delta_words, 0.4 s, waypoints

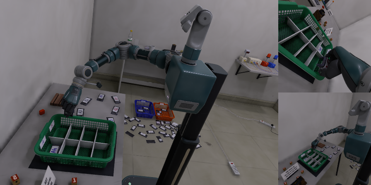R -235 648 807, -30 95 -5, 9 -3 -100, 23, tips 15 20 125, 15 73 126, 7 43 71, -10 41 65, -21 39 59. Base. Camera 784, 10 49 87, 98 -21 0

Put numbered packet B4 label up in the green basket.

R left 22 down 55 near 42 cw 2 tipleft 1 close 4t500502500i500496499m500501501r500500499l500500500
